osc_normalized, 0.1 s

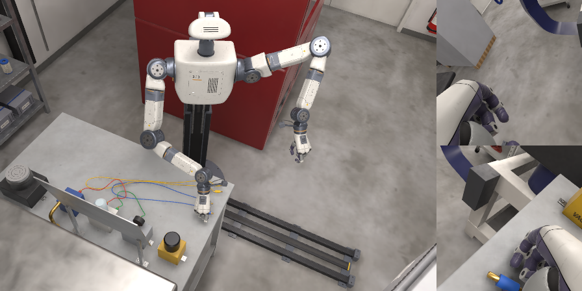R 589 10 -4, 4 17 -98, 97 -23 0, 18, tips 17 23 107, 17 68 107, 7 43 74, -10 40 66, -22 39 60. L 417 434 232, 3 -9 -100, -96 -27 0, 14, tips 18 -27 107, 17 -68 108, 7 -44 75, -10 -40 66, -22 -39 60. Base. Camera 1475 -183 1681, -61 13 -78, 9 99 9

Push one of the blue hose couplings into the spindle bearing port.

[0.000, 0.000, 0.000, 0.000, 0.000, 0.000, 0.74, 0.001, 0.010, 0.000, 0.001, -0.010, 0.000, 0.000, 0.000, 0.000, 0.000, 0.000, 0.000, 0.000, 0.000, 0.000, 0.000, 0.000, 0.000, 0.000, 0.000, 0.000, 0.72, 0.000, 0.000, 0.000, 0.000, 0.000, 0.000, 0.000, 0.000, 0.000, 0.000, 0.000, 0.000, 0.000, 0.000, 0.000, 0.000, 0.000, 0.000]
